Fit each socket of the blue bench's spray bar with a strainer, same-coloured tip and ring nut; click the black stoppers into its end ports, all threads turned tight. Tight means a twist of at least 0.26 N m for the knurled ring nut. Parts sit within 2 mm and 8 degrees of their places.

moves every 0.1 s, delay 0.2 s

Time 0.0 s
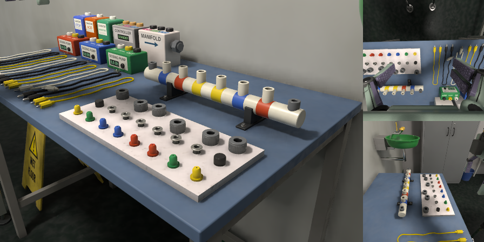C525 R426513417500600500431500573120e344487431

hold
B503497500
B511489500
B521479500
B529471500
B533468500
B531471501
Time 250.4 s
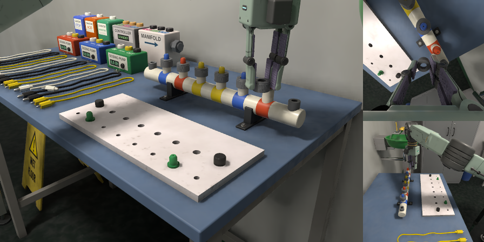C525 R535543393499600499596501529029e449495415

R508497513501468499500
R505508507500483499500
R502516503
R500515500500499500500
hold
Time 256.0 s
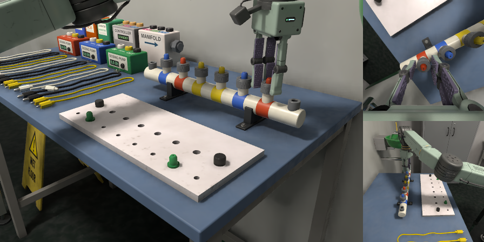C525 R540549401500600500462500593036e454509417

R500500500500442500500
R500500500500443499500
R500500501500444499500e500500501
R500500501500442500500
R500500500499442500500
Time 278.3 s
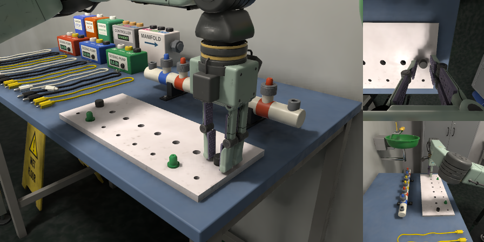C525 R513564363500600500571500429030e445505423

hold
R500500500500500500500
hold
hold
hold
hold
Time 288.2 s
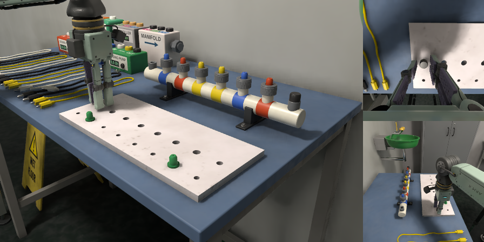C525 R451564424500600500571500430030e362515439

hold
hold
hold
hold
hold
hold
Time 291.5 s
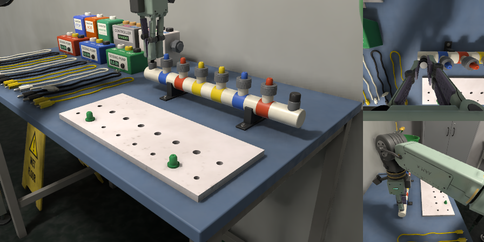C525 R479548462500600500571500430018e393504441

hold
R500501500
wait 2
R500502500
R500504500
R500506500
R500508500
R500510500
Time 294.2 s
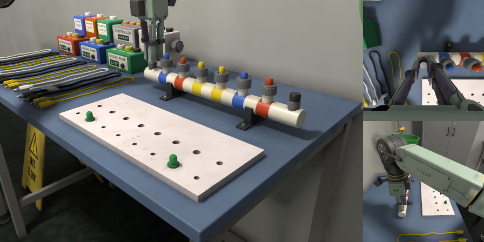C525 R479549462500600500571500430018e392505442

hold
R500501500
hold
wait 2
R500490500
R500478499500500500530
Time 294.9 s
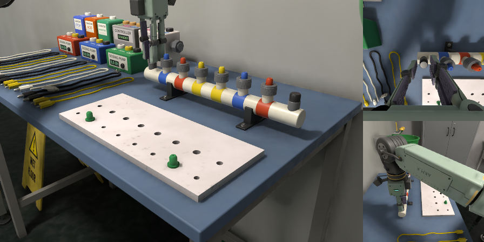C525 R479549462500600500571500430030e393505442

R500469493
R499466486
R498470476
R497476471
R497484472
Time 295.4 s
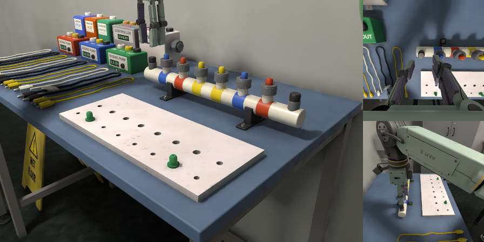C525 R479535456500600500571500430050e393497439

R497491480
R498497490
hold
hold
hold
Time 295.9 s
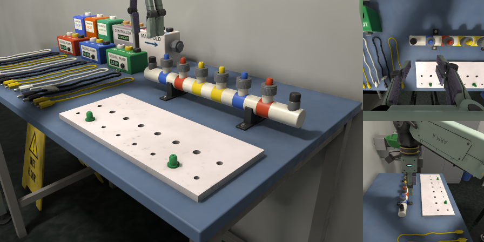C525 R477530448500600501571500430060e391494438

hold
hold
hold
hold
hold
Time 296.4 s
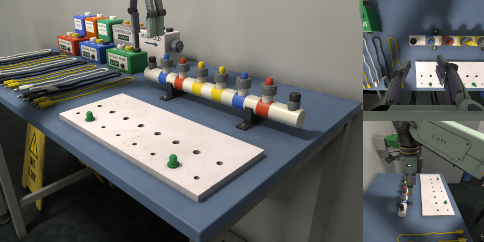C525 R477530448500600500571500430060e391494438

hold
hold
hold
hold
hold
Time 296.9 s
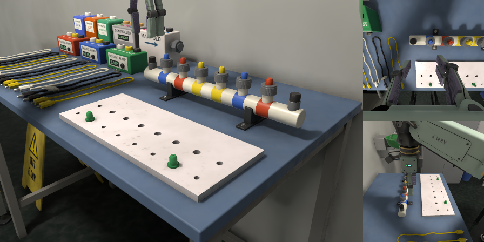C525 R477530448500600500571500430060e391494438

done
